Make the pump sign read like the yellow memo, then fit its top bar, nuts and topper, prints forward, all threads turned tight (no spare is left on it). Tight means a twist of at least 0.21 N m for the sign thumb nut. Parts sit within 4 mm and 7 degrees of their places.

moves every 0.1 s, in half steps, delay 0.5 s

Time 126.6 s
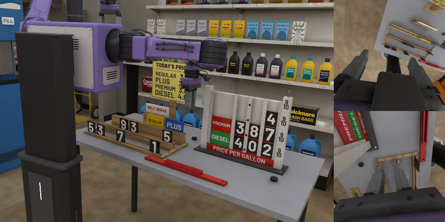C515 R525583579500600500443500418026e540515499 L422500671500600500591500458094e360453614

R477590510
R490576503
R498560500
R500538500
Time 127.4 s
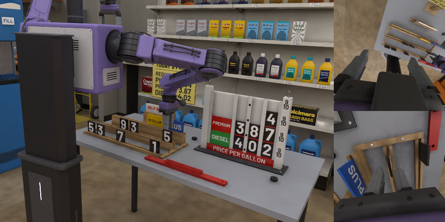C515 R506615587500600500443500418026e542526519 L422500671500600500591500458094e360453614

R500500500500500500480
hold
hold
hold
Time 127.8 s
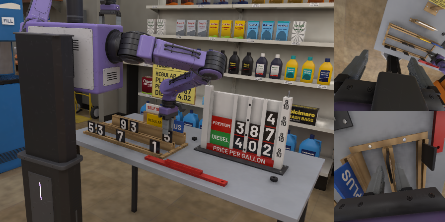C515 R506617587500600500443500418026e542526520 L422500671500600500591500458094e360453614

R500496500
R500480500500500500497
R500458500
R502430500
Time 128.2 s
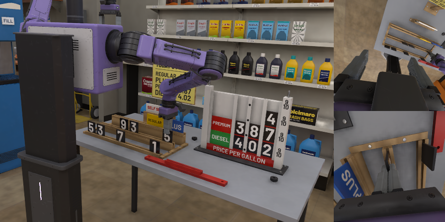C515 R506617587500600500443500418005e542527520 L422500671500600500591500458094e360453614

R508404497500500500506
R523386494
R543376488
R565376484
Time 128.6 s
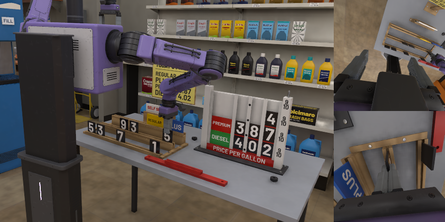C515 R506615587500600500443500418005e543526519 L422500671500600500591500458094e360453614

R578378480
R586380477
R592384477
R596386477
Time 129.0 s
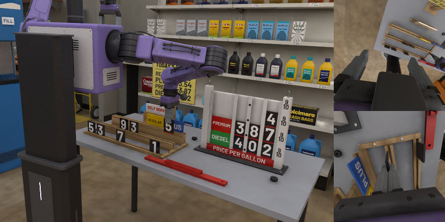C515 R509598586500600500443500418005e543520513 L422500671500600500591500458094e360453614

R598390474
R602392474
R606396472
R610400469
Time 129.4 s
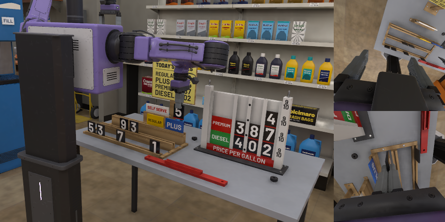C515 R521580583500600500443500418005e541515502 L422500671500600500591500458094e360453614

R613404467
R615410465
R617414462
R621420460
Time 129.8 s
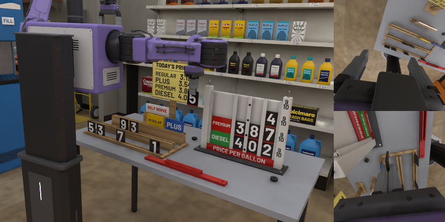C515 R539560579500600500443500418005e539513495 L422500671500600500591500458094e360453614

R624426458
R628434457
R630442455
R632454455
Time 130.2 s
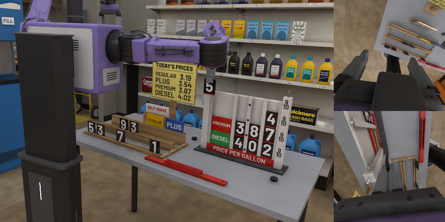C515 R555548574499600500443500418005e538513494 L422500671500600500591500458094e360453614

R630470455
R623498460
R607528465e511502533
R582552474e508510521
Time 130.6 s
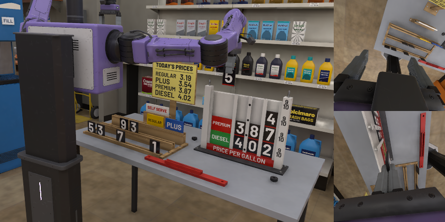C515 R577536567499600500443500418005e539511498 L422500671500600500591500458094e360453614

R557564482
R533562491
R516554496
R506536497
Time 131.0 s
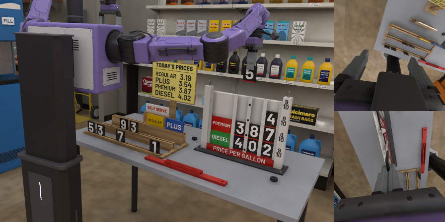C515 R594534561499600500443499418005e541509504 L422500671500600500591500458094e360454614

R500520500
hold
hold
hold
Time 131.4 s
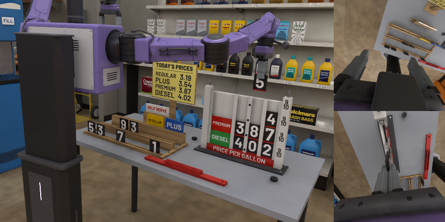C515 R602544559499600500443499418005e542511505 L422500671500600500591500458094e361454614

hold
R500506500
R500512500
R500522500
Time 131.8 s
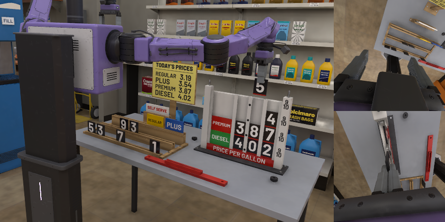C515 R602547559500600500443500418005e541512504 L422500671500600500591500458094e361454614

R500530500
R498544500
R498556500
R500562500
R500560500
R500542500
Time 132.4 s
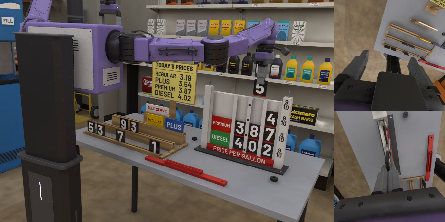C515 R602549559500600500443500418005e541512504 L422500671500600500591500458094e361454614

hold
hold
hold
hold
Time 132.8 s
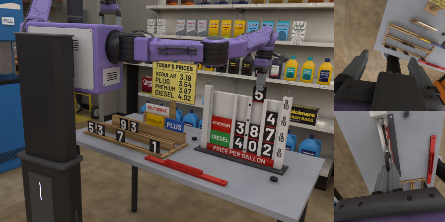C515 R602557559500600500443499418005e541513502 L422500671500600500591500458094e361454614

R500500500500500498521
hold
hold
R500500500500500500500
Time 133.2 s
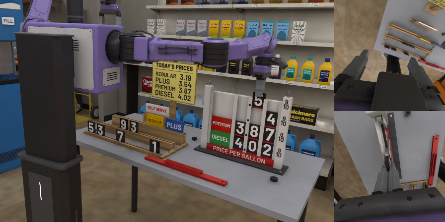C515 R602561559500600500443500418005e541513502 L422500671500600500591500458094e361454614

R500496500
R500478500
R496456500
R478430506
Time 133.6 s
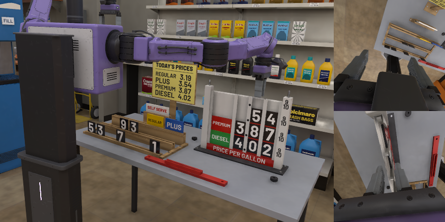C515 R602561559500600500443500418026e541513502 L422500671500600500591500458094e361454614

R455414516
R422420528
R395436538
R374464547
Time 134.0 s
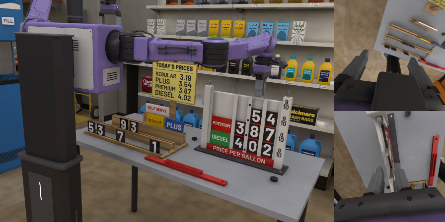C515 R602559559500600500443500418026e541513502 L422500671500600500591500458094e361454614

R362488552
R357506554
R355516554
R353522555
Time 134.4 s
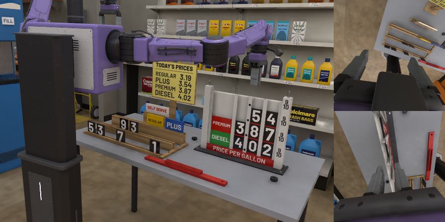C515 R590546564501600500443501418026e540512500 L422500671500600500591500458094e361454614

R353526555
R353528555
R355532554
R357534554
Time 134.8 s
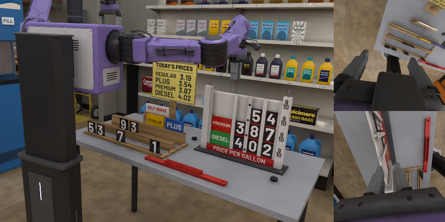C515 R571546571501600500443501418026e539512496 L422500671500600500591500458094e361454614

R357538554
R357542556e518506563 Le500500500
R359544556
R361550556
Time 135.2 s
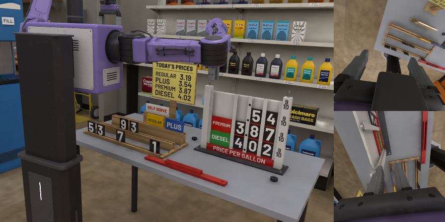C515 R548550579501600500443501418026e539512498 L422500671500600500591500458094e361454614

R363554556
R367560555
R369566555e501526612
R373572555
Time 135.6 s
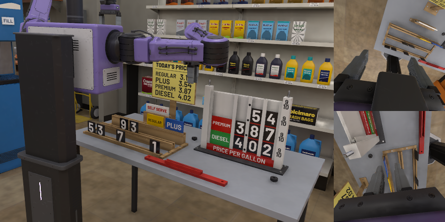C515 R526556588501600500443500418026e542513506 L422500671500600500591500458094e361454614

R375578556
R381584556
R387590555e467550616
R391596553e459556611
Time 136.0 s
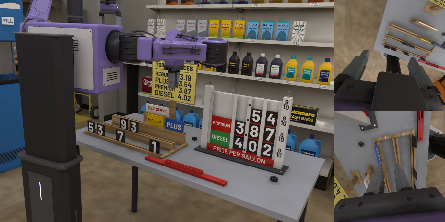C515 R506565596501600499443500418026e544515522 L422500671500600500591500458094e361454614

R393600553e450562605
R397604552e443562598
R402608550e438566586
R418608542e440566568
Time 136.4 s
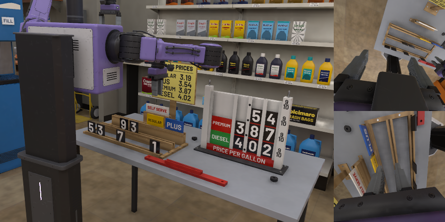C515 R487577605501600499443500418026e541520541 L422500671500600500591500458094e361453614

R435608531e446564547
R460600520e460558524
R481592510e473550507
R494578505e484540498
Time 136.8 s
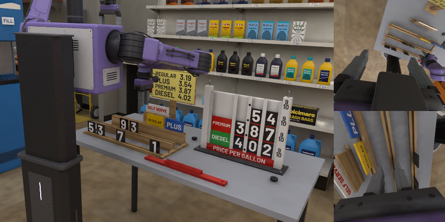C515 R471593613501600499443500418026e532530557 L422500671500600500591500458094e361454614

R500562500e489530495
R500540498
hold
R500508500
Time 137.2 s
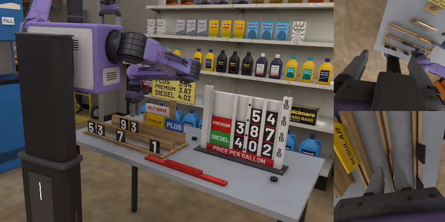C515 R462609617500600499443500418026e525539563 L422500671500600500591500458094e361453614

hold
hold
hold
R500500500500500500480
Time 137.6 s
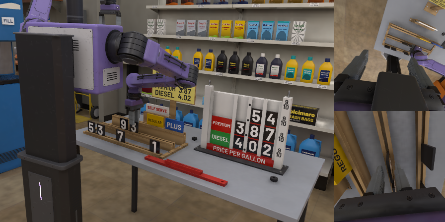C515 R462617617500600500443500418026e523543563 L422500671500600500591500458094e361454614

hold
hold
hold
R500488500
R500470500500500500497
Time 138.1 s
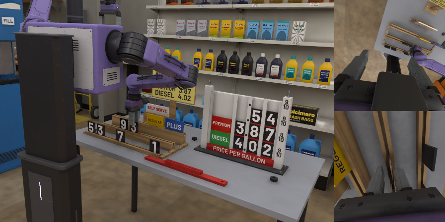C515 R462617617500600500443500418022e523543563 L422500671500600500591500458094e361454614

R504442498e516472498
R510416495e524458496
R525394486500500500506e534448483
R546384473e547438465
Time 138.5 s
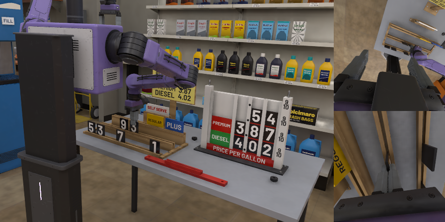C515 R462617617500600500443500418005e523543563 L422500671500600500591500458094e361454614

R567380463e557432444
R584386456e559432428
R598392452e558436412
R606402449e553442400
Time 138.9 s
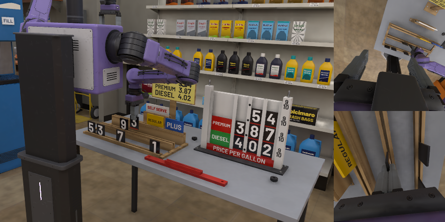C515 R463606617500600500443500418005e526537562 L422500671500600500591500458094e361454614

R612408451e547446389
R618414450e537454386
R622418450
R624422450
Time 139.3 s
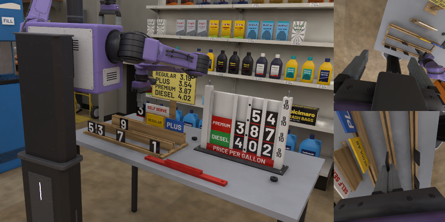C515 R475588611500600501443501418005e535527552 L422500671500600500591500458094e361454614

R623424448
R626424450
R626426450
R626428450
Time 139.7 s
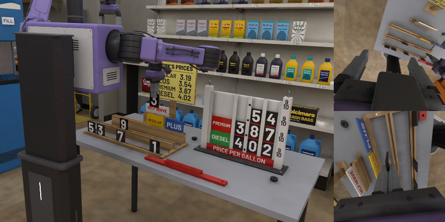C515 R493574603500600501443501418005e542519535 L422500671500600500591500458094e360454614

R628428449
R628428449
R630430449
R630432449
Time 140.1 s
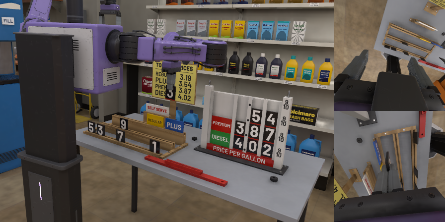C515 R512562596500600500443500418005e543514518 L422500671500600500591500458094e361454614

R632434449
R632436449
R632438449
R634442449
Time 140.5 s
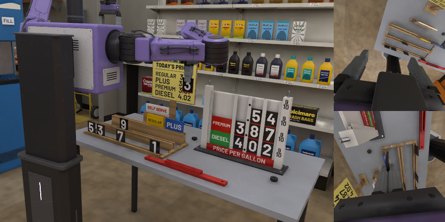C515 R532551588500600500443500418005e542512506 L422500671500600500591500458094e361454614

R636448449
R638458448
R632482453
R621512460
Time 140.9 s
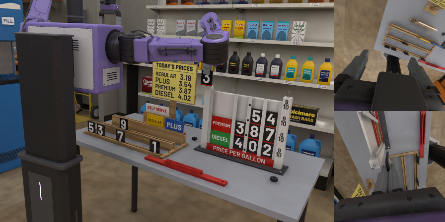C515 R552540580500600500443500418005e541511501 L422500671500600500591500458094e360454614

R600542470
R572562479
R547566487
R525562491
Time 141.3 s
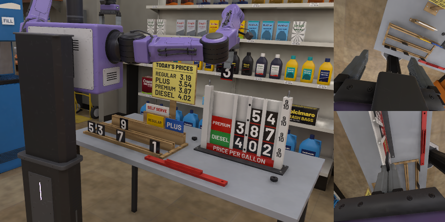C515 R574533573499600500443500418005e541510502 L422500671500600500591500458094e360454614

R512546497
R502528498
R500514500
hold
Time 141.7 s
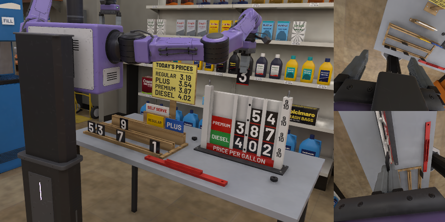C515 R587541569500600500443500418005e541511503 L422500671500600500591500458094e360454614

hold
hold
hold
R498504500
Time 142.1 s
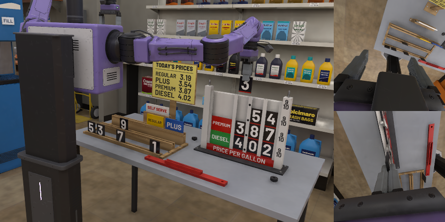C515 R588547568500600500443500418005e541511502 L422500671500600500591500458094e361454614

R498510502
R498520502
R500528502
R500544500
R500556498
R500562498
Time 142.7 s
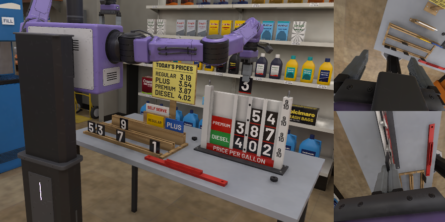C515 R588547568500600500443500418005e541512502 L422500671500600500591500458094e361454614

R500558500
R500542500
hold
hold
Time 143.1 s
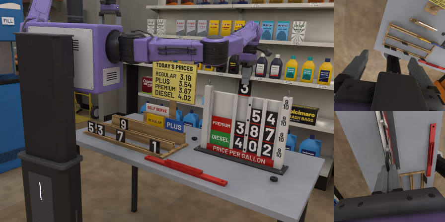C515 R588552569500600500443500418005e541512501 L422500671500600500591500458094e361454614

hold
hold
R500500500500500500521
hold
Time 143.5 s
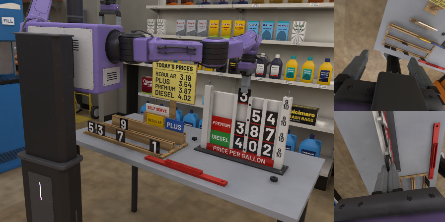C515 R588561569500600500443500418005e540513500 L422500671500600500591500458094e361454614

hold
hold
R498496500
R498480500
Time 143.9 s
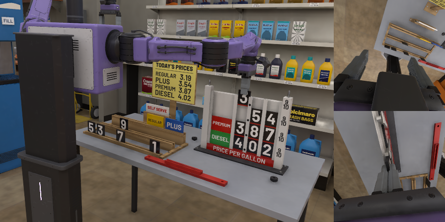C515 R588561569500600500443500418016e540513500 L422500671500600500591500458094e361454614

R496458500
R485434508
R466416519
R437412536
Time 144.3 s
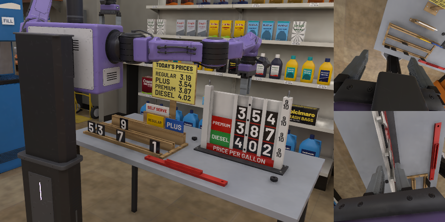C515 R588561569500600500443500418026e540513500 L422500671500600500591500458094e361454614

R415418551
R394440563
R382462572
R377490576
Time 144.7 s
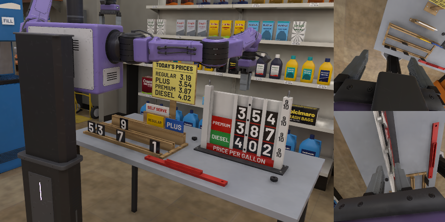C515 R585551570500600500443500418026e540512501 L422500670500600500591500458094e361454614

R377510578
R377530578
R381544576e510504545
R385558574
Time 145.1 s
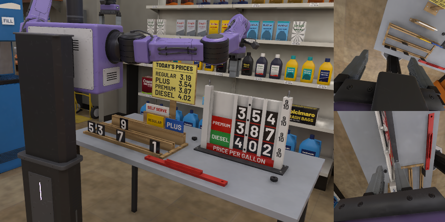C515 R572542578501600500443501418026e541510503 L422500671500600500591500458094e361454614

R388572569
R396586562
R401596556
R410608549
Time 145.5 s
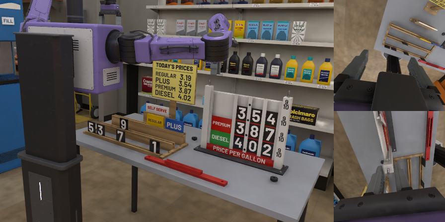C515 R553545590501600500443500418026e542509509 L422500671500600500591500458094e361454614

R418616542
R423622538e499534548
R429626533e497544549
R435630531
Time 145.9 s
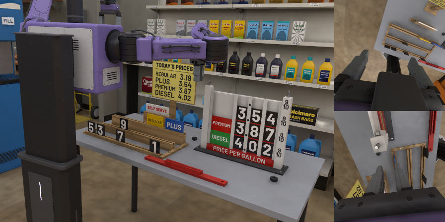C515 R536557601501600499443500418026e543511518 L422500671500600500591500458094e360453614

R442630528
R456626520
R469618515
R483604508
